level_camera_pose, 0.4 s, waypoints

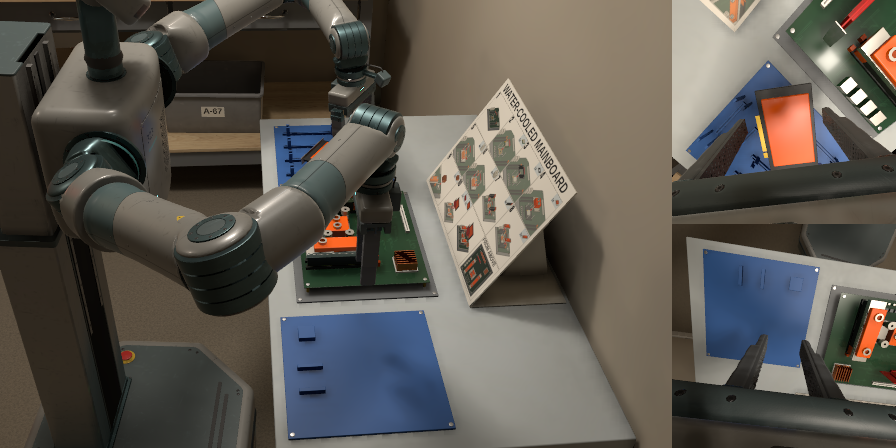R 78 834 959, 0 100 0, -10 0 100, 49. L 77 930 1483, 10 100 1, -50 5 -86, 114. Base. Camera 1863, 2 61 79, 100 -4 0
R520709490500600500490500600049 L519732621510600501450505414114 B500500500

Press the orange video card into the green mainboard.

L520742621508600501450505414114
